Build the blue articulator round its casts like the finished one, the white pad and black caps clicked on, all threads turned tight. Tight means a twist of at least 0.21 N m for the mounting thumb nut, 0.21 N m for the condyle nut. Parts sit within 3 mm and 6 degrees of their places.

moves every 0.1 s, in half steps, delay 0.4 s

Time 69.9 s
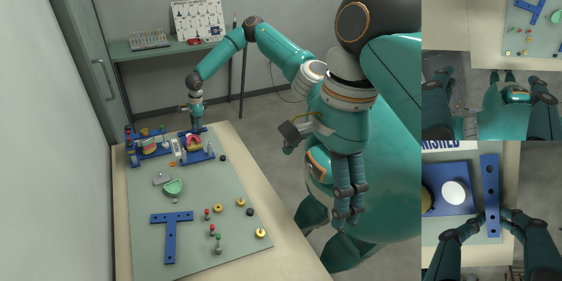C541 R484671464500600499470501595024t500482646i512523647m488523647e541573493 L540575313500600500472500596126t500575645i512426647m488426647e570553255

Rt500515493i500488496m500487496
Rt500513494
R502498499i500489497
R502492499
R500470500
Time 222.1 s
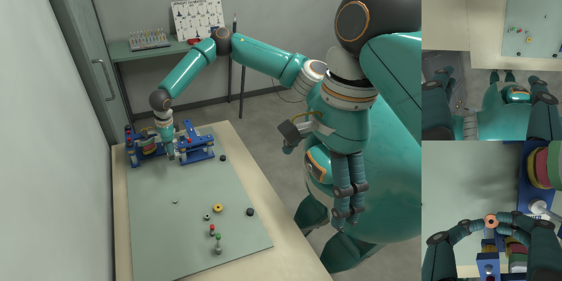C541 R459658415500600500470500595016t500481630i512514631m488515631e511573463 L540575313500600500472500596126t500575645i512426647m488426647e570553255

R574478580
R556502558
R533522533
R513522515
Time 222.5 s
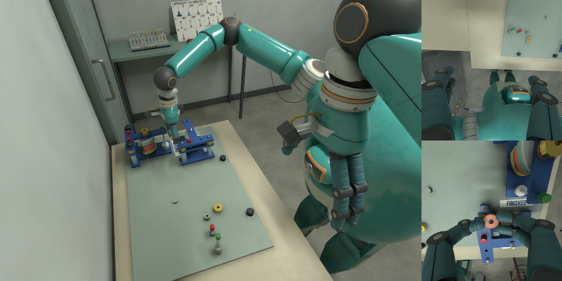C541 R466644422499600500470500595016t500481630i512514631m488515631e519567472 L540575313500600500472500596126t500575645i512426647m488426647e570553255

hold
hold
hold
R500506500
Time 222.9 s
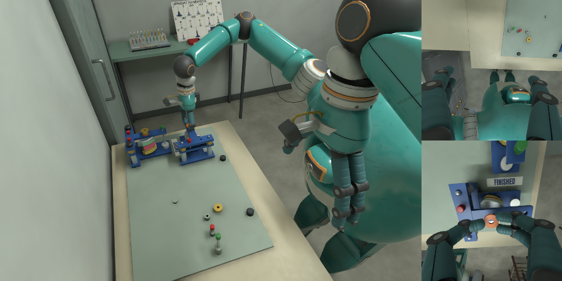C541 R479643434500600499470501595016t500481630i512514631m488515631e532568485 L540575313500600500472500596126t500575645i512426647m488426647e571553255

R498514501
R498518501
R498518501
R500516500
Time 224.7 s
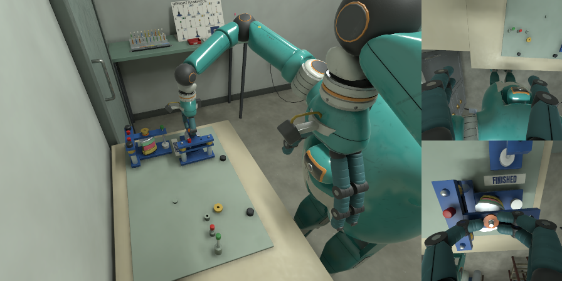C541 R479650435500600499470501595021t500478630i512517631m488517632e531570485 L540575313500600500472500596126t500575645i512426647m488426647e570552255

hold
R500498500
R500484500
R501462502
R501446502
R501442502
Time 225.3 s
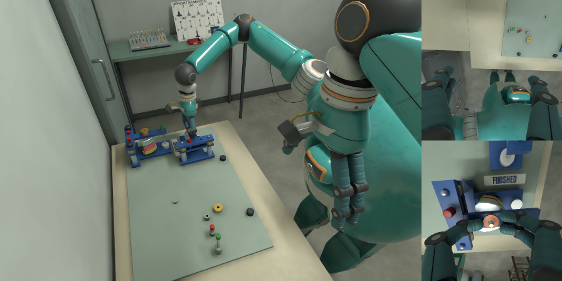C541 R479650435500600499470501595024t500478630i512520631m488520631e531570485 L540575313500600500472500596126t500575645i512426647m488426647e570552255

R500452500
R500478500
hold
hold
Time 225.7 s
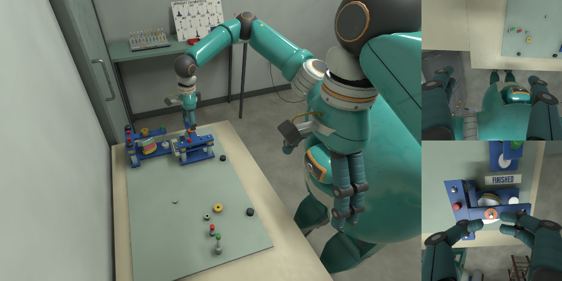C541 R479641435500600499470501595024t500478630i512520631m488520631e533568486 L540575313500600500472500596126t500575645i512426647m488426647e570552255

R500500500
Rt500495506i500506505m500506506
Rt500479514i500522514m500523515
Rt500462517i500542517m500542517
Rt500456510i500547510m500547510
Ri500533502
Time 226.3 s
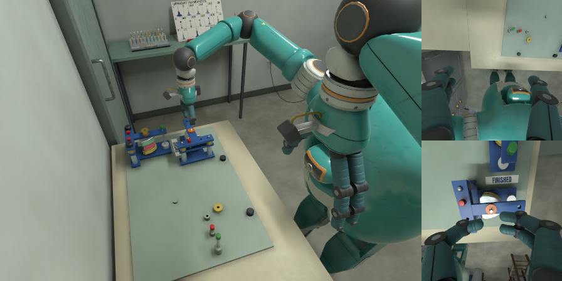C541 R479637435500600499470501595024t500478630i512520631m488520631e533567486 L540575313500600500472500596126t500575645i512426647m488426647e570552255

Rt500481498i500516498m500517498
hold
Rt500496499
R500496500t500504500i500497500m500496500
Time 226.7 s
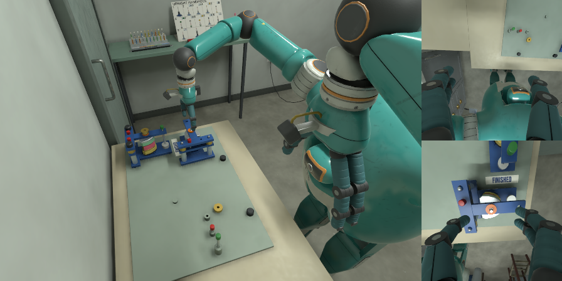C541 R479637435500600499470501595096t500444648i512558649m488557649e533567486 L540575313500600500472500596126t500575645i512426647m488426647e570552255

R502478499500498500500t500512500i500488500m500488500e503490498
R503462490500490500500t500512500
R512472465500460500500t500510499i500490499m500490499
R522494438500428500500t500507499i500491499m500491499
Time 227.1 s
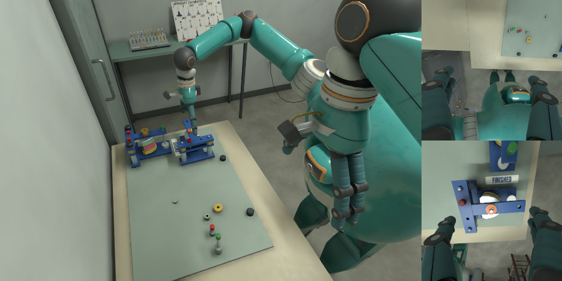C541 R479637435500600499470501595126t500425646i512574647m488574647e533567486 L540575313500600500472500596126t500575645i512426647m488426647e570552255

R527518421500408500500t500505499i500490499m500490499
R527530414500402500500t500505500i500489500m500489500e460494462
R527536414500398500500t500506500i500488500m500488500e457490454
R527534414500398500500t500507500i500487500m500487500e454496449
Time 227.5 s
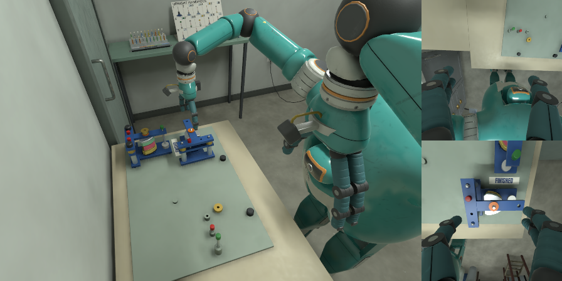C541 R480631432500600499458501591106t500438646i512561647m488562647e533565485 L540575313500600500472500596126t500575645i512426647m488426647e570553255

R530534415500398500500t500508500i500488500m500488500
R530536415500400500500t500508500i500488500m500488500
R530536415500400500500t500509500i500488500m500488500
R528534416499400498500t500509500i500488500m500488500e456508435
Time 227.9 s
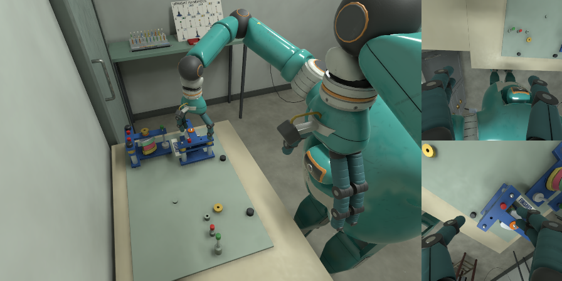C541 R486637415500600500409500542087t500444645i512549647m488549647e525564477 L540575313500600500472500596126t500575645i512426647m488426647e570553255

R529534413499400498500t500509500i500495500m500495500
R529534413500400500500t500512500i500495500m500495500
R530536415498400501500t500512500m500497500
R528536416498400501500t500501500i500498500m500498500e468520422
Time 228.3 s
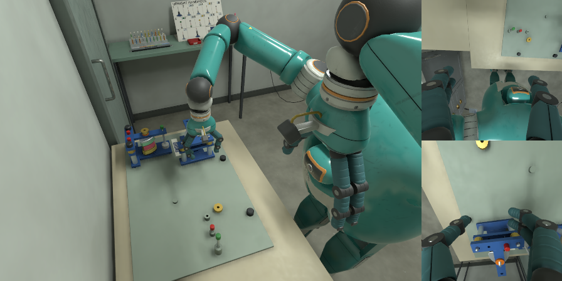C541 R492644396500600500405500468064t500454645i512535647m488535647e514566465 L540575313500600500472500596126t500575645i512426647m488426647e570553255

R526544423500408500500t500503499i500495499m500495499
R522552435500422500500t500501500i500499500m500499500
R514556458499450498500t500506500i500498500m500498500
R506550481499478498500t500502500i500501500m500501500
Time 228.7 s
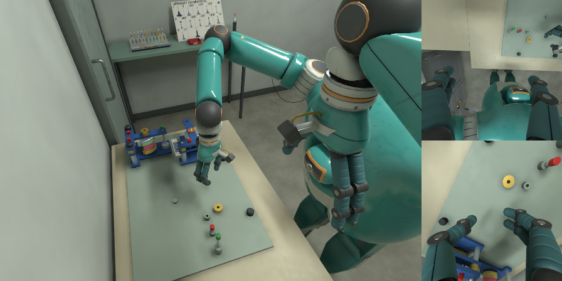C541 R499651378500600500452500412044t500467645i512528647m488528647e505570449 L540575313500600500472500596126t500575645i512426647m488426647e570553255

R502530496498494501500t500501500i500499500m500499500
R500510500t500502500i500501500m500501500
R498500501500500500500
hold
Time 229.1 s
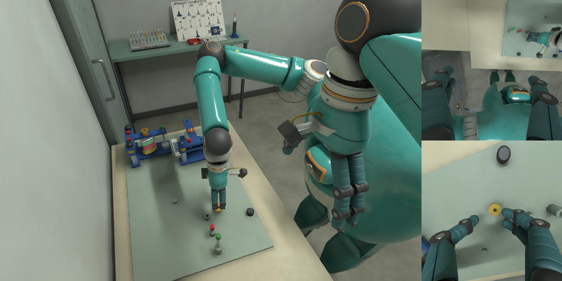C541 R503662364500600500506500400039t500469645i512525646m488525646e500577434 L540575313500600500472500596126t500575645i512426647m488426647e570553255

hold
R502520499
R502536499
R501528502
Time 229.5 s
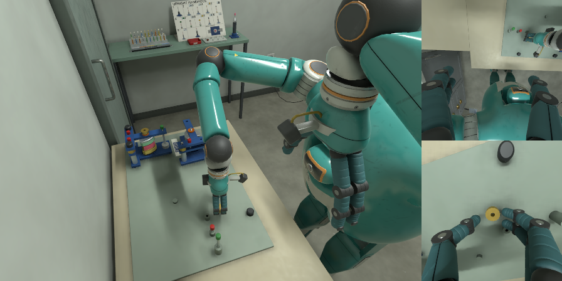C541 R503666364500600500510500400036t500472645i512526646m488526646e500579433 L540575313500600500472500596126t500575645i512426647m488426647e570553255

R500508500
hold
hold
Rt500504500i500496500m500496500
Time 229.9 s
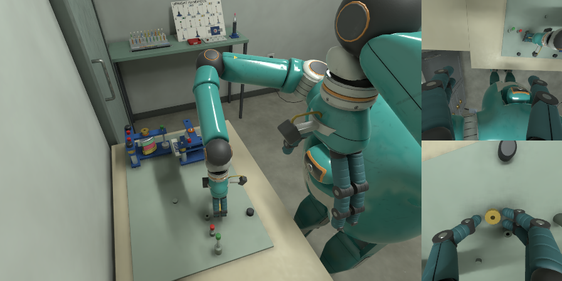C541 R504670364500600500510500400036t500473645i512526646m488526646e499581432 L540575313500600500472500596126t500575645i512426647m488426647e570553255

Rm500495500
Rt500504500i500495500
Rt500504500i500496500m500495500
Rt500504500i500496500m500495500
Rt500504500i500496500
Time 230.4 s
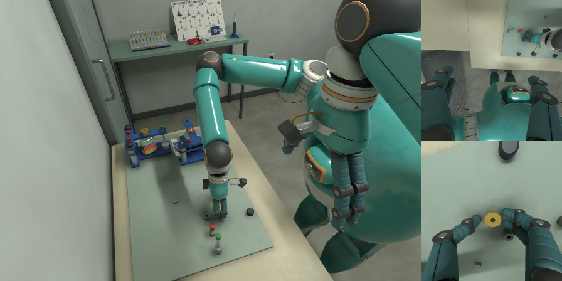C541 R504671364500600500510500400035t500473645i512526646m488526646e499582432 L540575313500600500472500596126t500575645i512426647m488426647e570553255

Rt500499500i500496500m500501500
Rt500499500i500496500m500501500
Rt500503499i500499499m500497499
Rt500508498i500497499m500494499
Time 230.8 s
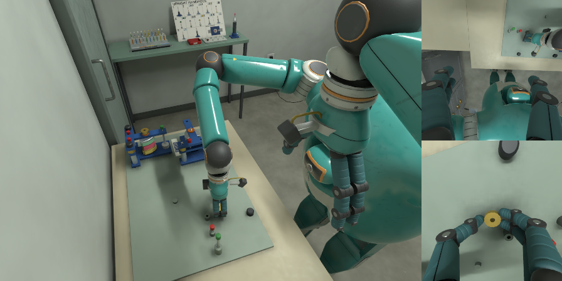C541 R504671364500600500510500400024t500478645i512520646m488520647e499582432 L540575313500600500472500596126t500575645i512426647m488426647e570553255

R498496501
R497480507500496500500t500506498m500496499e503480508
R494460516500486500500t500506498i500496499m500495498
R484450546500462500500t500507498i500495498m500493498
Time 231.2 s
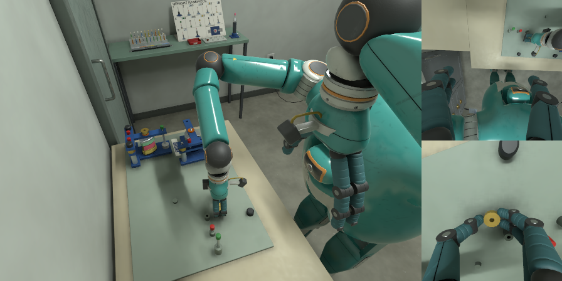C541 R504671364500600500510500400024t500478645i512518647m488520647e499582432 L540575313500600500472500596126t500575645i512426647m488426647e570553255

R473446576500438500500
R467446598500424500500t500508498i500494498
R465444602500418500500t500509497i500494498m500492497e542470600
R465442602503416500500t500510496i500493498m500491497e548474594
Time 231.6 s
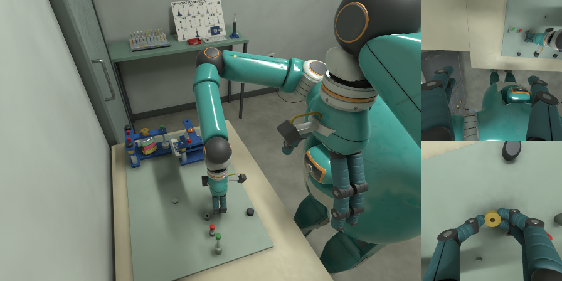C541 R503667365500600500514500401021t500480645i512518647m488519647e500579434 L540575313500600500472500596126t500575645i512426647m488426647e570553255

R466442601503418500500e553476588
R466444603502416499500
R466444603502416499500
R466444601502416499500
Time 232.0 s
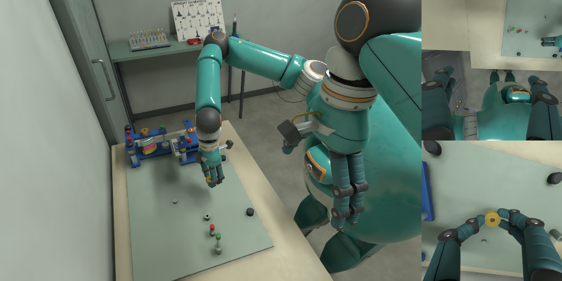C541 R496655384500600499561499421021t500480645i512518646m488519647e507573454 L540575313500600500472500596126t500575645i512426647m488426647e570553255

R465442602500416500500
R466444601500416500500
R467450598501418502500
R472486581501432502500
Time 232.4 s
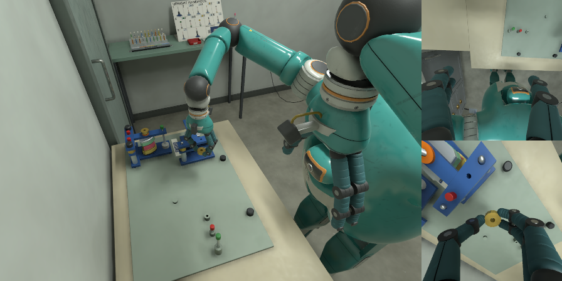C541 R489643405500600499595500469020t500481645i512518646m488519646e519569473 L540575313500600500472500596126t500575645i512426647m488426647e570553255

R477526561502448499500
R486550532502470499500
R494552509
R500534500
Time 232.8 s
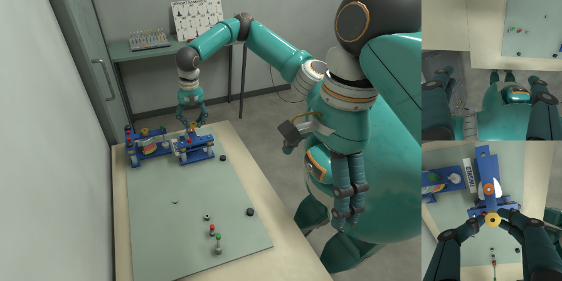C541 R482631427500600499596500529020t500481645i512518646m488519646e530569484 L540575313500600500472500596126t500575645i512426647m488426647e570553255

hold
hold
hold
R500506500
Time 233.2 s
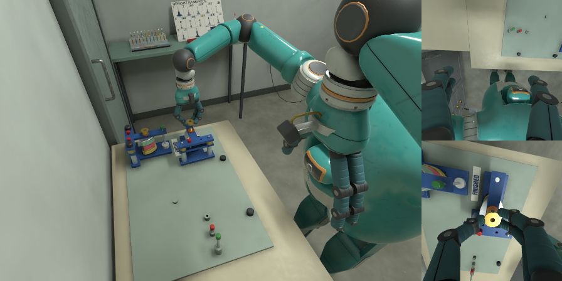C541 R479639435500600499586500552020t500481645i512518646m488519646e532571486 L540575313500600500472500596126t500575645i512426647m488426647e570553255

R500512500
R500514500
R500512500e499498498
R500508500e500492497
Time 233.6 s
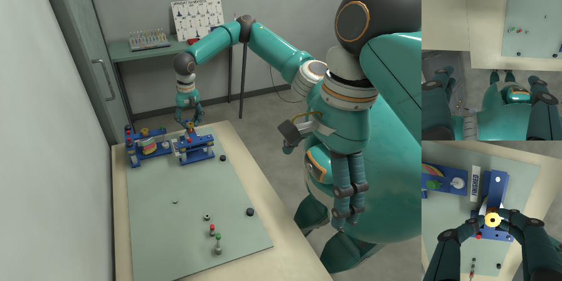C541 R479641435500600499586500551020t500481645i512518646m488519646e532571486 L540575313500600500472500596126t500575645i512426647m488426647e570553255

Re502494499
hold
hold
R500510500t500512496i500491497m500489496
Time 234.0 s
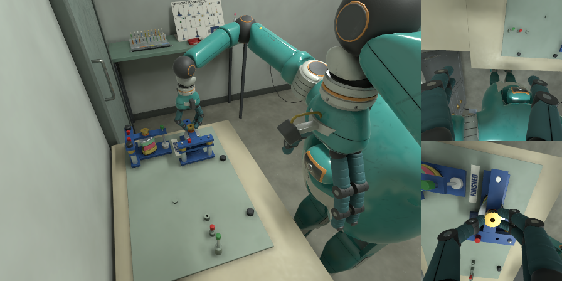C541 R479644435500600499586500551020t500481645i512518646m488519646e532572486 L540575313500600500472500596126t500575645i512426647m488426647e570553255

R500518500501508502500t500520491i500484494m500483493
R498518501500550500500t500524489i500481493m500480492
R500516503499594498500t500524489
R501516504499616498500i500482493
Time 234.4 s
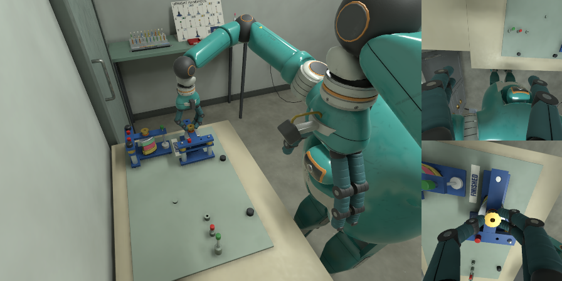C541 R479644435500600499586500551020t500481645i512518646m488519646e532571486 L540575313500600500472500596126t500575645i512426647m488426647e570553255

R501514504500620500500
R501514504500620500500
R502514503500620500500e500500500
R502514503499620498500e499498498
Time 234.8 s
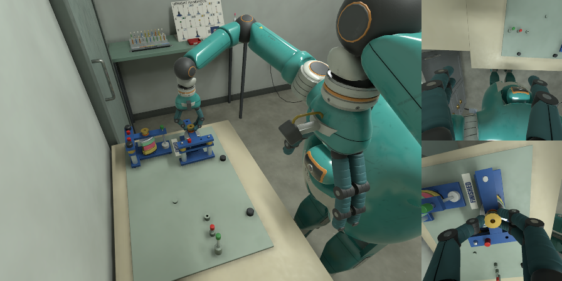C541 R479644435500600499600500509018t500482644i512517645m488518646e532571486 L540575313500600500472500596126t500575645i512426647m488426647e570553255

R502514503499622498500e499498498
R502514503499620498500e499500498
R501514502502620499500e500498500
R503514500502620499500
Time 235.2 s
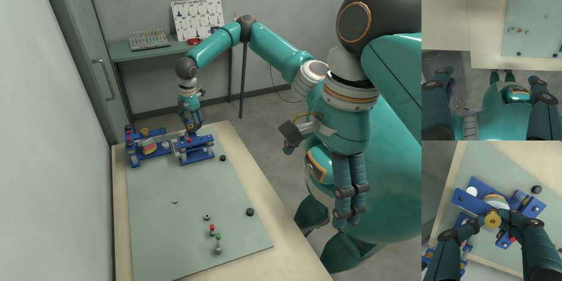C541 R479645436499600499570500429018t500482644i512517645m488518646e532571486 L540575313500600500472500596126t500575645i512426647m488426647e570553255

R503514500499622498500
R503514500499620498500
R503514500500622497500
R502514499500620497500
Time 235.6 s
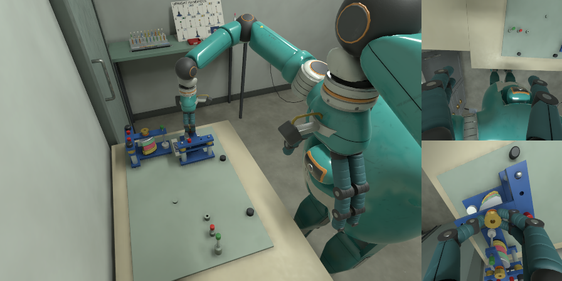C541 R479645436499600499491499400018t500482644i512516645m488518646e533570486 L540575313500600500472500596126t500575645i512426647m488426647e570553255

R500514500499620498500e497496495
R500514500499622498500
R500514500499620498500
R500514500500620497500
